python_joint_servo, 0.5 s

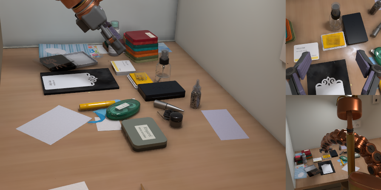R joints -63 13 -17 20 -12 9 63, 290 664 867, 50 42 -76, 64 -77 0, 89. Torso joints 484. Camera 833 -217 1236, -41 79 -45, 87 49 5
arm.servo_j([-1.096, 0.231, -0.300, 0.352, -0.212, 0.162, 1.093])
arm.gripper.move(0.089)
torso.move(0.484)

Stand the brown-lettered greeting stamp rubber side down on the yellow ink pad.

arm.servo_j([-1.127, 0.219, -0.292, 0.360, -0.196, 0.170, 1.081])
arm.gripper.move(0.096)
